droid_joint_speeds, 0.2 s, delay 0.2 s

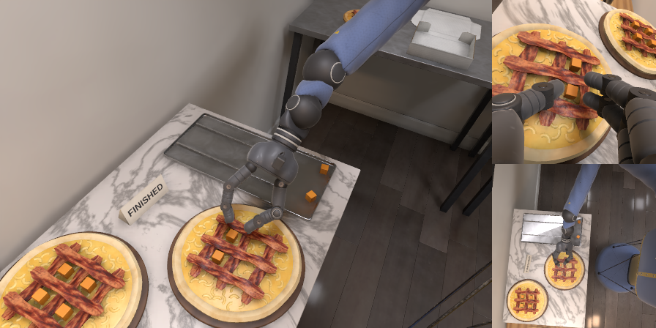R joints 70 41 -109 112 -19 -3 126, 601 67 85, 3 77 -64, 94 20 29, 25, tips 0 -25 176, 15 22 178, -15 23 178. Torso joints 916. Base. Camera 380 442 702, 35 -60 -72, -82 -56 6

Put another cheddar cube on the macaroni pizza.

[-0.24, 0.40, 0.08, 0.35, 0.28, -0.58, 0.12, 0.83, 0.000, 0.000, 0.000, 0.000, 0.000, 0.000, 0.000, 0.000, 0.000, 0.000, 0.000, 0.000, 0.00]
